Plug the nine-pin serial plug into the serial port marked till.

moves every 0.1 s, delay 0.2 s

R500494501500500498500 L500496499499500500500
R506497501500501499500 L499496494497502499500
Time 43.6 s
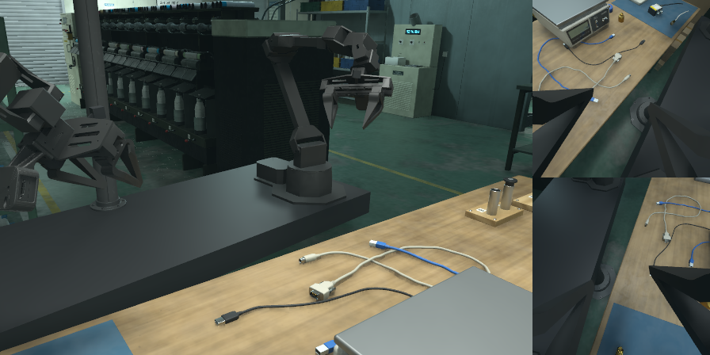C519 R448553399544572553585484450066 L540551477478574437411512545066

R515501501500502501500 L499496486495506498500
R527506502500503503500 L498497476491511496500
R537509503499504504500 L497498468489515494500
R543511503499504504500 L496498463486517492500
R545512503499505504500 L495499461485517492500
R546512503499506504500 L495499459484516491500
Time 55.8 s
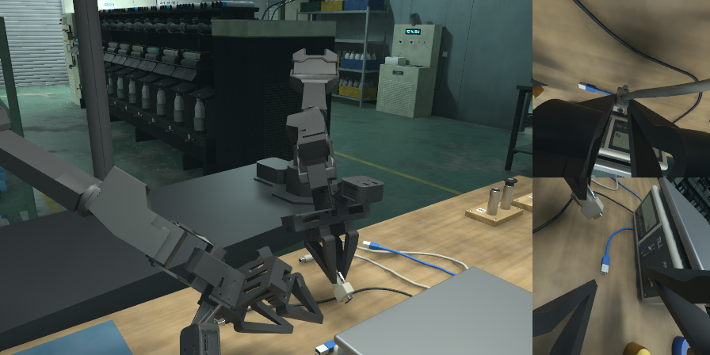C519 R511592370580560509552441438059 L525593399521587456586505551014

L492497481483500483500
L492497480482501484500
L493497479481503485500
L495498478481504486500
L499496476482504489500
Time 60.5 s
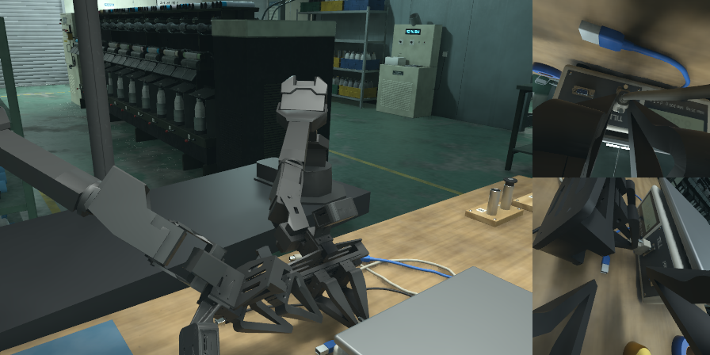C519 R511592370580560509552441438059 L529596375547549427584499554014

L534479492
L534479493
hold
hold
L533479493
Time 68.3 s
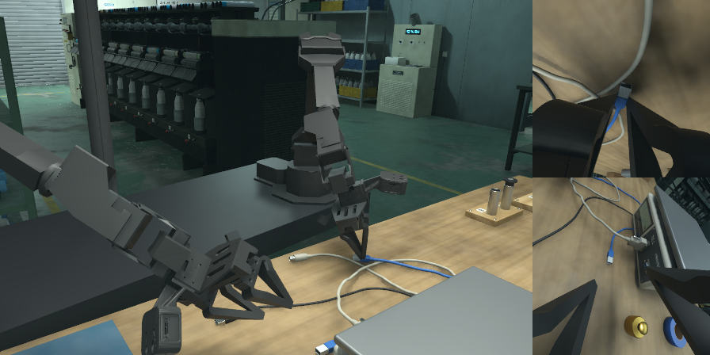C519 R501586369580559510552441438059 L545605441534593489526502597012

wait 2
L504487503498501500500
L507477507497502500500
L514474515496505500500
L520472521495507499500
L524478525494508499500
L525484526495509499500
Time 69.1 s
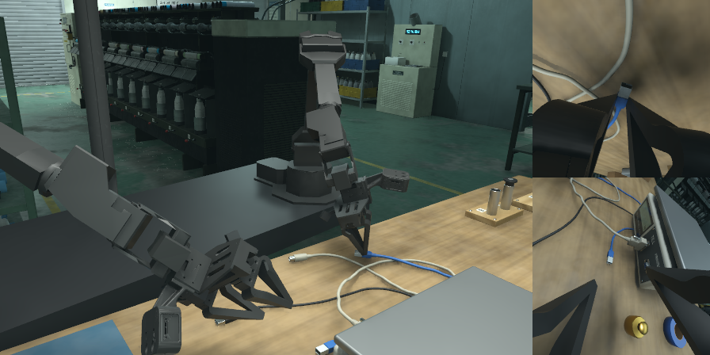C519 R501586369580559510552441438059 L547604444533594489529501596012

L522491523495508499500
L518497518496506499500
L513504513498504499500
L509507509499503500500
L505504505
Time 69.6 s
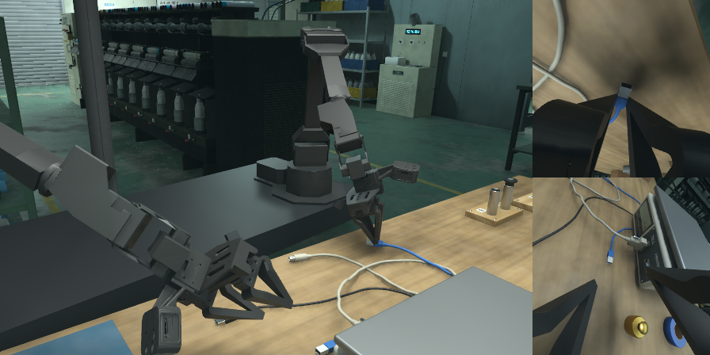C519 R501586369580559510552441438059 L555604454532593485539501592012

L503501502
hold
hold
L502499501500500500521
hold
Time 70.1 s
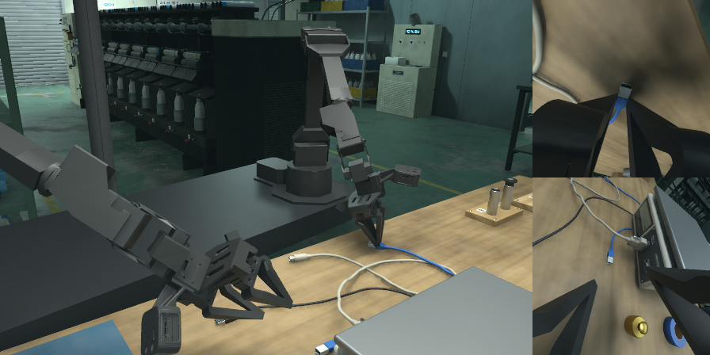C519 R501586369580559510552441438059 L556606455532593484541502591012

hold
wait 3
L499489500498500499500
L494470498496500499500
L489450499495500499500
L483431500494500500500
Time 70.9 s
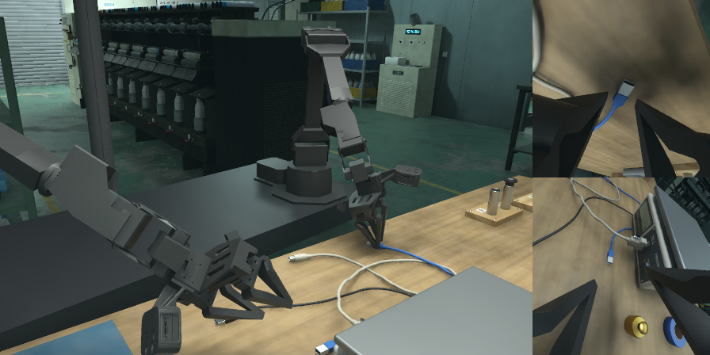C519 R501586369580559510552441438059 L556606456532593484541502591033

L482427500
L484434501
L487448500
L492463499
L496474497
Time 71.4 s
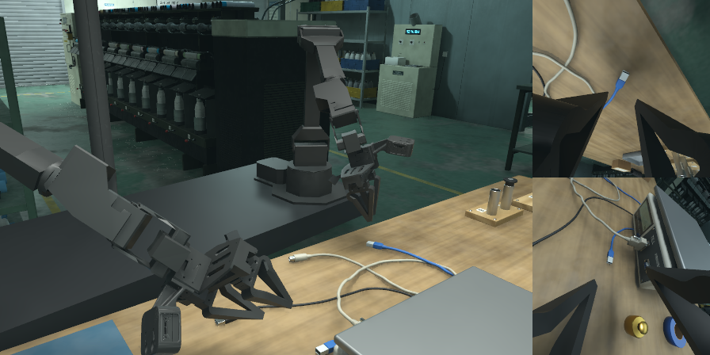C519 R501586369580559510552441438059 L551590458532593484541502591033

hold
hold
hold
hold
hold
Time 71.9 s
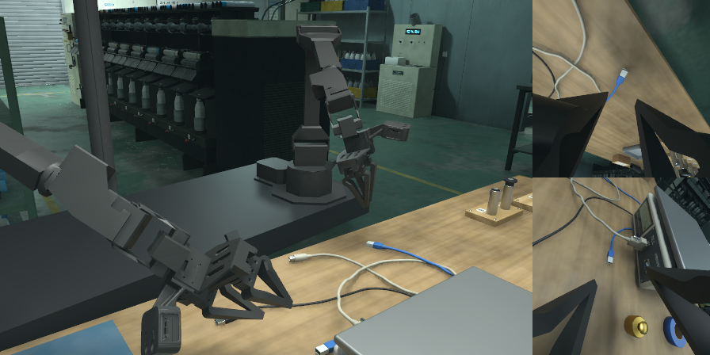C519 R501586369580559510552441438059 L549585459532593484541502591033

hold
hold
hold
hold
hold
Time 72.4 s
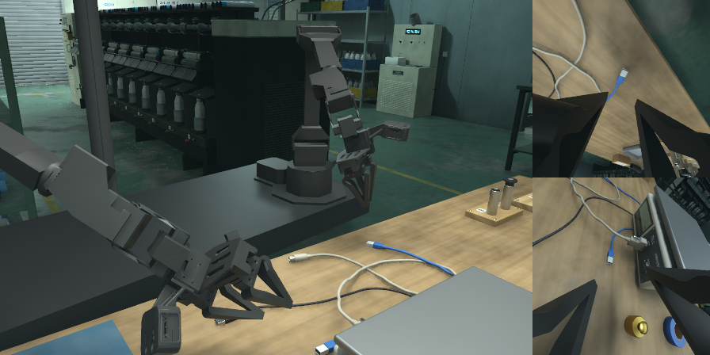C519 R501586369580559510552441438059 L549585459532593484541502591033

hold
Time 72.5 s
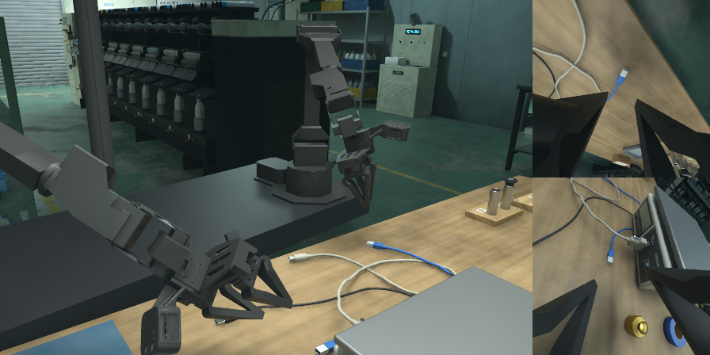C519 R501586369580559510552441438059 L549585459532593484541502591033

hold
hold
hold
L499484496
done
